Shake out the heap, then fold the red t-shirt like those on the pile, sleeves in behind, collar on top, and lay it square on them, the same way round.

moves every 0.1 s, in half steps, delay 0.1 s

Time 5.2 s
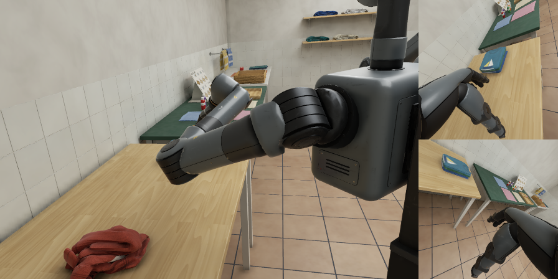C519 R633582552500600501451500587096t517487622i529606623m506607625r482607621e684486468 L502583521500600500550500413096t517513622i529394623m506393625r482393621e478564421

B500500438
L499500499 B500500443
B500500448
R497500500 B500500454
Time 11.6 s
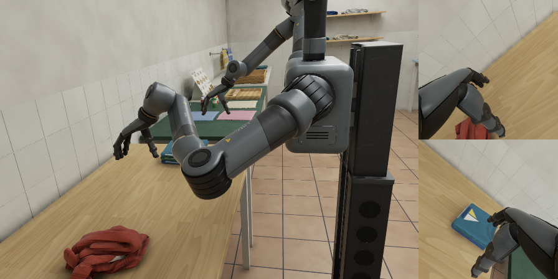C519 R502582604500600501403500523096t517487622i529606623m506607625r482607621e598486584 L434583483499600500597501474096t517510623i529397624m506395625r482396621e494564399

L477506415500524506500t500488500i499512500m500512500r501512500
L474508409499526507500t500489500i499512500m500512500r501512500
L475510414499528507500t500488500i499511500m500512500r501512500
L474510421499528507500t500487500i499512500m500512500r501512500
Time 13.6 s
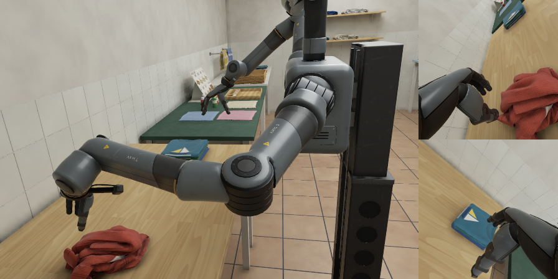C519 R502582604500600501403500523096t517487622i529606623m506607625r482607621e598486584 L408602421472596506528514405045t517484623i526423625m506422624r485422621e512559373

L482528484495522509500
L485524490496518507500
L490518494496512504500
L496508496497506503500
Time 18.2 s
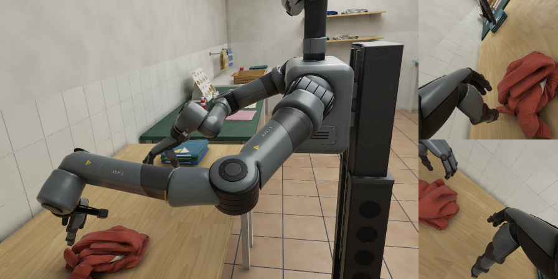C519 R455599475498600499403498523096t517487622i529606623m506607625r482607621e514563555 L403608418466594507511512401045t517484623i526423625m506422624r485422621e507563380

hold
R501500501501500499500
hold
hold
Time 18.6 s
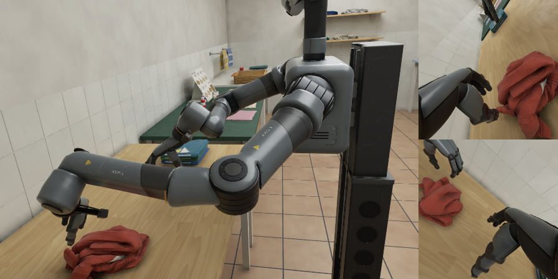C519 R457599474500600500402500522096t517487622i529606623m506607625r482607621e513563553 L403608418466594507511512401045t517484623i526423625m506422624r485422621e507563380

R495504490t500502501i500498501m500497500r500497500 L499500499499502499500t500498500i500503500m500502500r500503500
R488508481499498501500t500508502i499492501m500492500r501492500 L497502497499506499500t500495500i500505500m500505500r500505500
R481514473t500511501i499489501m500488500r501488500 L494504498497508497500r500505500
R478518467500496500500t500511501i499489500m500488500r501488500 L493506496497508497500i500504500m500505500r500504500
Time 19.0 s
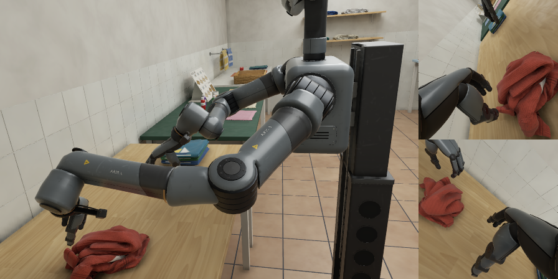C519 R456600472500600500402500521096t517490623i529603625m506604625r482603621e513563551 L403608418467594507509511401041t517482623i526425625m506424624r485425621e505562381

R480520466t500512500i499489500m500488500r501488500 L493508496496510496500i500502500m500501500
R480520469500496500500t500512500i499488500m500488500r501488500 L493510496496510496500t500490499i500506499m500502500
R480522469499496501500t500512500i499488500m500488500r501488500 L494508498496510496500t500501500i500501500m500500501
R481524470499496501500t500511500i499490500m500489500r501490500 L494508498497510497500t500494499i500504499m500503499
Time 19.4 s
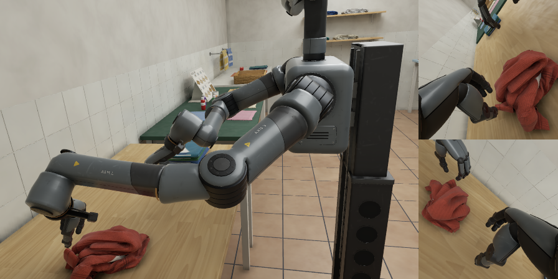C519 R451605465500600501402500519066t517505624i527587625m506588625r484587621e511563544 L402610417470595507502508400032t517477623i526430624m506428624r485429621e501561385

R483526471500496500500i500496500m500498500r500495500 L494508498497510497500t500503501i500498501m500501500
R483526471500496500500t500499500m500499500 L494510498496510496500
R484526473499496501500t500502500i500498500m500498500r500499500 L494512498494510498500
R484528475499496501500t500509499i499493499m500495499e499498475 L496512499496510496500i500499500m500499500
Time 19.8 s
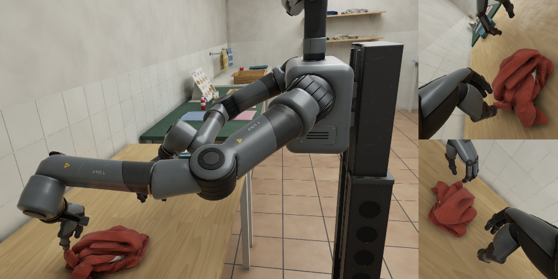C519 R447610458500600501401500516048t517515624i526579625m506580625r485578621e511563537 L400612416473596507495506400030t517476624i526430625m506430624r485429621e496560391

R485528478500496500500t500501500i500498500m500498500 L496510499496508496500
R486528477500496500500t500505500i500497500m500498500 L494510500497508497500
R487530478t500497500i500503500m500501500 L496512499497506497500
R487532478499498501500i500502500e501494472 L497514500499504499500
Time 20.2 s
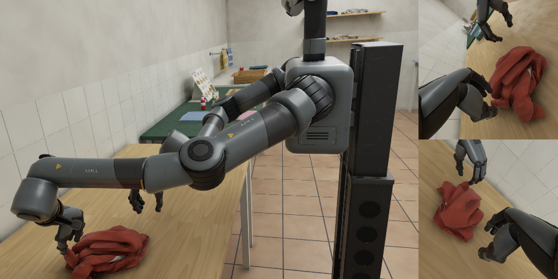C519 R444616453500600501401500513041t517518624i526575625m506577624r485578621e511563530 L399615416476597506488503401032t517477624i526429625m506429624r485429621e491557398

R487534478e498484472 L497514500
R489534479e500484467 L497514500
R491536484e501488469 L497514500
R494538489e501488474 L497516500
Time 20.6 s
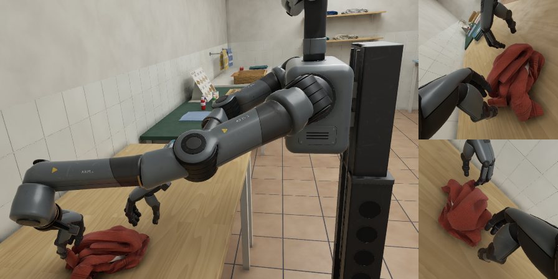C519 R441624448500600500401500512044t517517623i526577625m506577624r485578621e511561523 L399618416477597506487503401032t517477624i526429625m506429624r485429621e488556403

R498538496e500492482 L496514499499500501500
R500536500e502494486 L500514503e485486535
R501530501e502496489 L503514503e499504510
R500520500e501496490 L504510501e509518487
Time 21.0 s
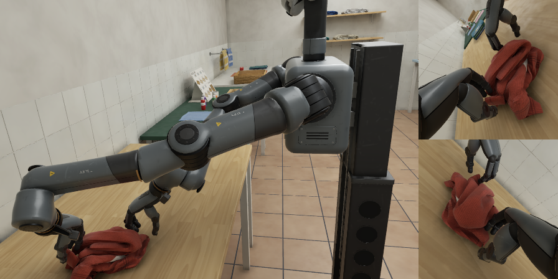C519 R440632447500600500401500512044t517516623i526577625m506577624r485578621e512559519 L398622416476597506487502401032t517477624i526429625m506429624r485429621e484552411

R501510499 Le509516484
L500500500
hold
hold
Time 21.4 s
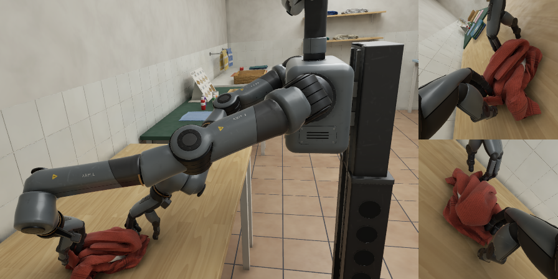C519 R440635446499600500401499512044t517516623i526577625m506577624r485578621e512559517 L399623416476597505487502401032t517478624i526429625m506429624r485429621e486555409

hold
hold
R500502500
R500502500
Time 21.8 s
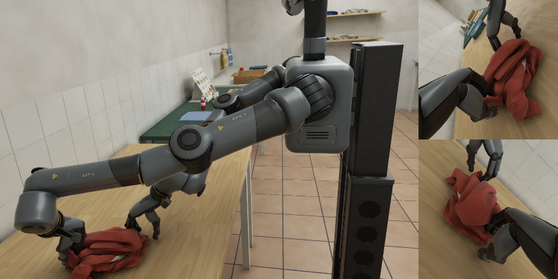C519 R440635447499600500401500512044t517516623i526577625m506577624r485578621e512559518 L399623416476597505487502401032t517478624i526429625m506429624r485429621e486555410

R500504497
R500506494 Le501504496
R500506494
hold
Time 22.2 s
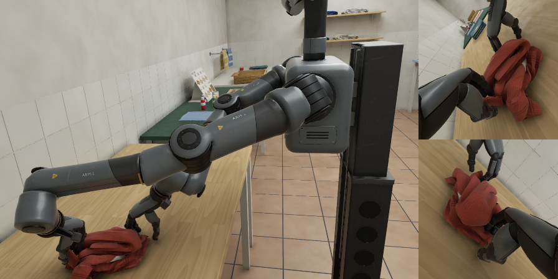C519 R440635446499600500401499512044t517516623i526576624m506577624r485578621e512559517 L399623416476597505487502401032t517477624i526429625m506429624r485429621e486555410

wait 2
Ri500501501
R501504499
L500500497
Ri500502500 Le498494506
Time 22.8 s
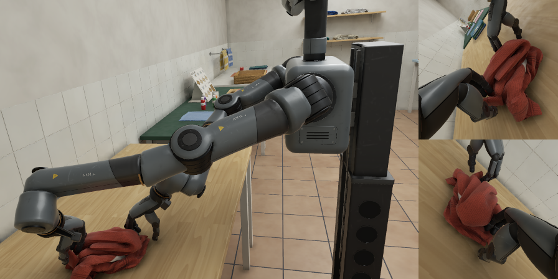C519 R440635446499600500401499512044t517517623i526576625m506577624r485578621e512559516 L399623416476597505487502401032t517477624i526429625m506429624r485429621e486555409

hold
hold
hold
Rt500503500i500498500m500498500r500497500 Lt500496500i500504500m500503500r500503500
Rt500505500i500495500m500496500r500495500 Lt500494500i499506500m500505500r500505500
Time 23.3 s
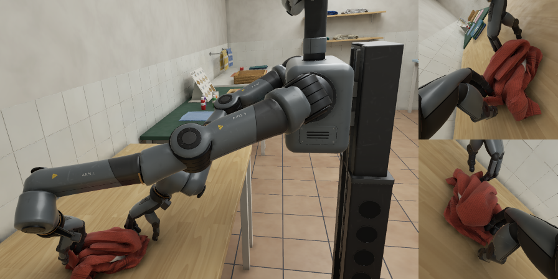C519 R440635446499600500401499512044t517517623i526577625m506577624r485578621e513559516 L399623416476597505487502401032t517477624i526429625m506429624r485429621e485554410

Rm500496500r500495500 Lt500494500i499506500r500505500
Rt500504500i500495500m500496500r500495500 Lt500495500i499506500m500505500r500505500
Rt500504500i500495500m500496500r500495500 Lt500495500i499506500m500505500r500505500
Ri500495500m500496500r500495500 Lt500495500i499506500m500505500r500505500
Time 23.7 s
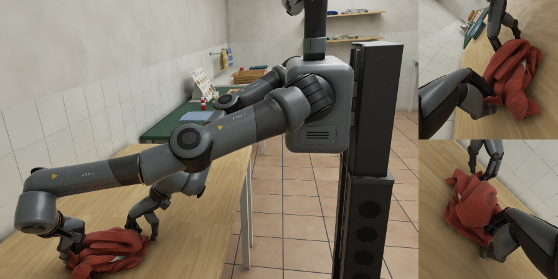C519 R439635446499600500401499512036t517521623i526573625m506573624r485572621e513559516 L399623416476597505487502401020t517471624i525436625m506434625r486434621e485554410

Rt500504500i500495500m500496500r500494500 Lt500495500i499507500m500505500r500505500
Rt500504500i500495500m500496500r500494500 Lt500495500i499507500m500505500r500505500
Rt500504500i500495500m500496500r500494500 Lt500495500i499507500m500505500r500506500
Rt500504500i500495500m500496500r501494500 Lt500494500i499507499m500505500r501506500
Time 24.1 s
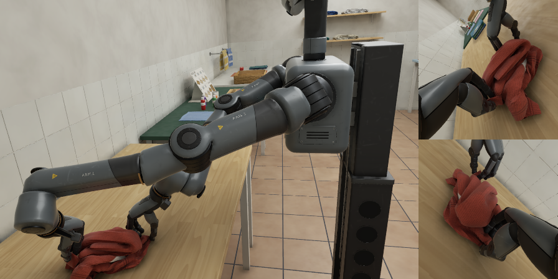C519 R439635446499600500401499512027t517525624i526569625m506568624r486565621e513559516 L399623416476597505487502401007t517465624i524444625m506440625r486440621e485554410

Rt500504500i499495500m500496500r501494500 Lt500494500i499507498m500505500r501506500
Rt500504500i499494500m500496500r501494500 Lt500493499m500505500r501506500
Rt500504500i499494500m500496500r501494500 Lt500494499i500503499m500505500r501506500
Rt500504500i499494500m500496500r501494500 Lt500497499m500505500
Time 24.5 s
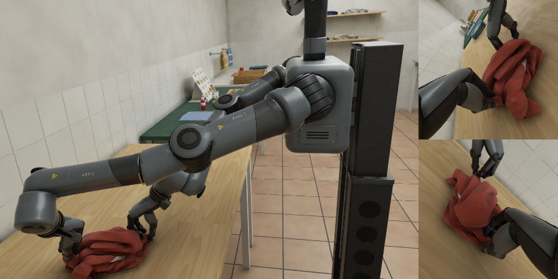C519 R439635446499600500401499512017t517530624i525564625m506563624r486558621e513559516 L399623416476597505487502401000t517462625i524447626m506446625r487448621e485554410

Rt500504500i499493499m500496500r501494500 Lt500494499m500501500
Rt500505500i499493499m500496500r501494499 Lt502481493i499512496m500504497
Rt500505500i499494499m500496500 Lt504468486i498519492m500508495
Rt500505500i500495500m500495500 Lt506460479i498525488m500511493
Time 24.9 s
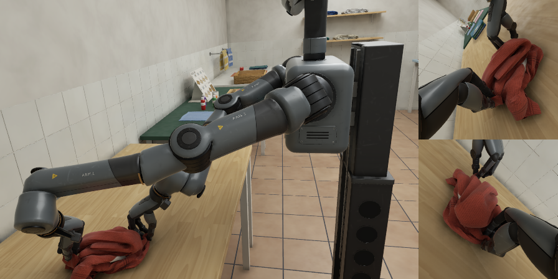C519 R439635446499600500401499512007t517534624i524557625m506558624r487550621e513559516 L399623416476597505487502401000t516461625i524447626m506448625r487452621e485554410

Rt500506500m500495500
Rt500507499i500500499m500495500r500499500
Rt500508499i500500499m500495500
Rt500503499m500494500 Lm500512494
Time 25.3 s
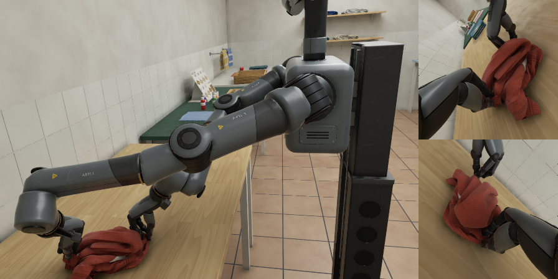C519 R440635446499600500401499512001t517537625i524556625m506554625r487548621e513559516 L399623416476597505487502401000t515459624i524448625m506448625r487452621e485554410

Rt501509497i500495498m500497498
Rt503523491i499487496m500493496
Rt505535483i498480492m500490494
Rt505538480i498478490m500488493
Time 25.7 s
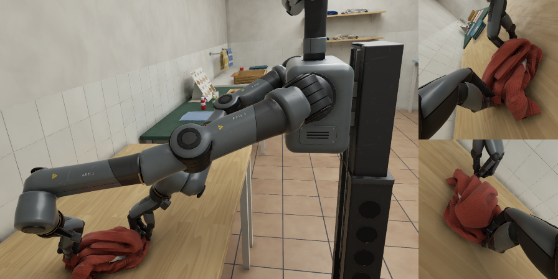C519 R440635446499600500401499512000t517539624i524556625m506552625r487547621e513559516 L399623416476597505487502401000t515459624i524448625m506447625r487452621e485554410

hold
hold
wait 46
R503494505 L497492500500498500500e513516474
R506480511 L501480501501496499500
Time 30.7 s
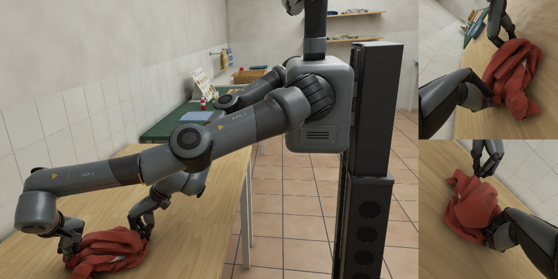C519 R440635446499600500401499512000t516541624i524555625m506553625r487547621e513559516 L399623416476597505487502401000t515459624i524448625m506447625r487452621e485554410

R507466519 L507468501501494499500
R510454522 L509460502503492500500
R511450526500498500500 L509458505503492500500
R512450529e484468548 L510456506503492500500
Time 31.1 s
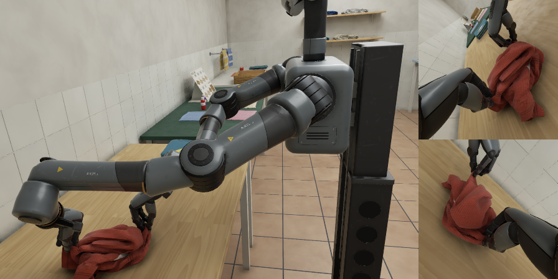C519 R441627450499600500401499511000t516541624i524555625m506553625r487547621e509556524 L400616416477597505492503400000t515459624i524448625m506447625r487452621e492560398

R509454529500498503500e487468545 L510460506504492498500
R509454529500496506500 L512462505505490497500
R512456529502496504500 L512462505505488497500
R512454529502496504500 L515462508507486495500
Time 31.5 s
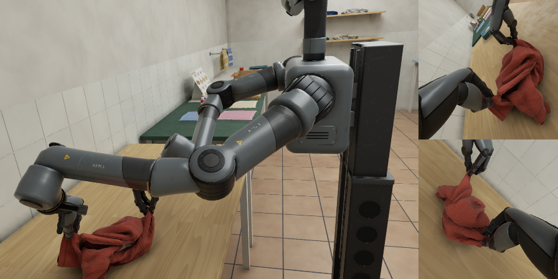C519 R444617456496600500400496509000t516541624i524555625m506553625r487547621e507550534 L402607417478597506499506400000t515459624i524448625m506447625r487452621e496561391

R510454531500496506500 L516462509507484495500
R512456532499496504500 L516464509507486495500
R512456532500496503500e501472544 L518462510508486497500
R510456533502496504500e502468542 L519464512508486497500
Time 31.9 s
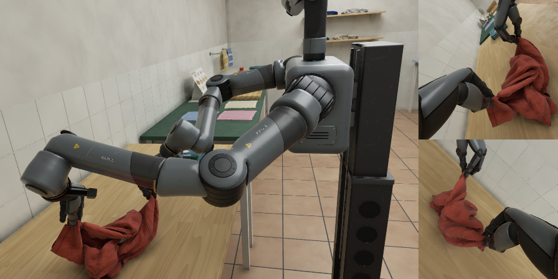C519 R446607463493600500400493506000t516541624i524555625m506553625r487547621e506545544 L406599419480598508510510401000t515459624i524448625m506447625r487452621e501561385

R510456533500496506500 L522464511507486495500
R512456532500496506500 L522466511508486494500
R510456533500496506500 L522464514508486494500
R509458535500496506500 L522466514507486495500
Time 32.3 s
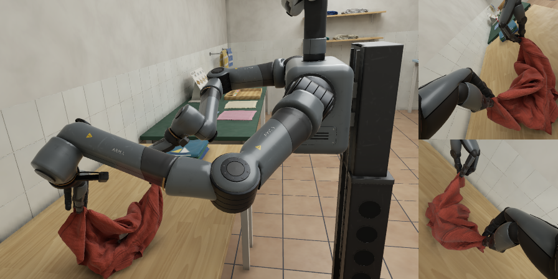C519 R448597470488599500401488503000t516541624i524555625m506553625r487547621e508539554 L410591422482598512521515404000t515459624i524448625m506447625r487452621e506561379

R511458536502496504500 L524466516507486495500
R512458535502496504500 L524466516508486497500e524490476
R510458533499496504500 L524466516508486497500
R509458535499496504500e518474543 L525466514507486495500
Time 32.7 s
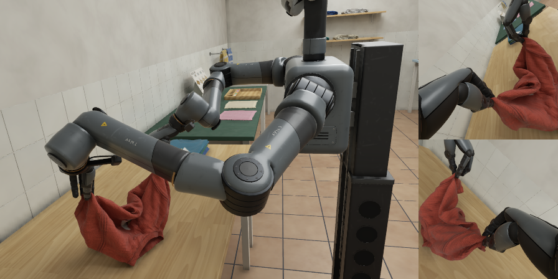C519 R450588477484599500401484500000t516541624i524555625m506553625r487547621e510535563 L415584425484598515532520407000t515459624i524448625m506448625r487452621e511560374

R509460538500496506500e521472543 L524466516508486494500
R509460538500496506500 L524466516507486495500
R511462536500496506500 L524466516507486495500
R511460536500494506500 L524466516507486495500
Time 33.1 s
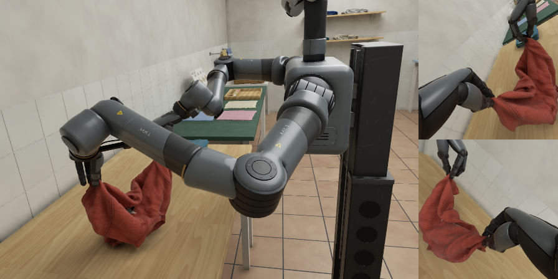C519 R452579485480598499402480497000t516541624i524555625m506553625r487547621e515530572 L420576429486597518543523412000t515459624i524448625m506448625r487452621e516558370

R509462538500494506500 L522466514507486495500
R509462538499494507500 L522466514508486497500
R509462538499494507500 L522468514507488501500
R509464541499494507500 L522468514506488502500
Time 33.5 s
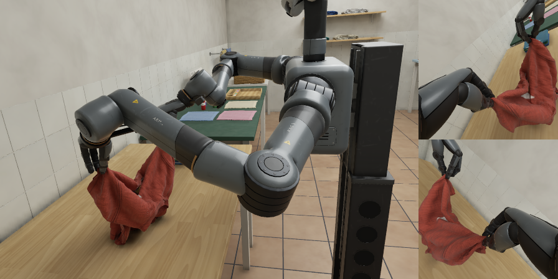C519 R454571493475597497404475493000t516541624i524555625m506553625r487547621e521527581 L425569432486596522552526419000t515459624i524448625m506448625r487452621e520556367

R509464541499496507500e539480537 L524468516506490502500
R509464541499494507500e543480539 L524466516506490505500
R509464541499494507500e544482534 L524466516506490505500
R511466542499494507500 L524468516504488504500
